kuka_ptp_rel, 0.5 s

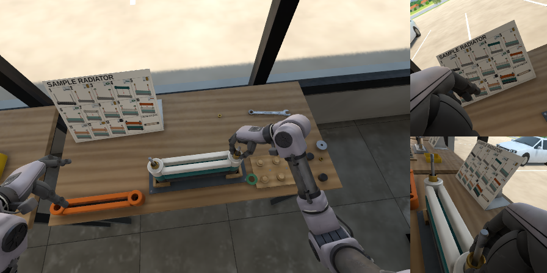R joints 4 18 116 54 -90 -10, 433 -206 199, -23 34 -91, 82 58 1, 18, tips 15 28 124, 22 61 125, 5 61 125, -12 43 55, -28 40 51. L joints 6 36 136 38 -93 33, 450 311 336, 0 -20 -98, -100 0 0, 96, tips 15 12 123, 26 -105 124, 5 -106 125, -16 -106 122, -40 -102 103. Torso joints 602. Base. Head -17 64. Camera 219 -18 874, 42 -13 -90, -30 -96 0

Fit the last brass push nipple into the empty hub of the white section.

R: PTP_REL {A1 -0.20, A2 -0.30, A3 -0.53, A4 -0.29, A5 0.35, A6 -0.62}
R: GRIP(2.9)
R: SET_thumb({thumb_x -0.8, thumb_y -3.9, thumb_z 1.0})
R: SET_middle({middle_x 0.0, middle_y 1.4, middle_z 1.1})
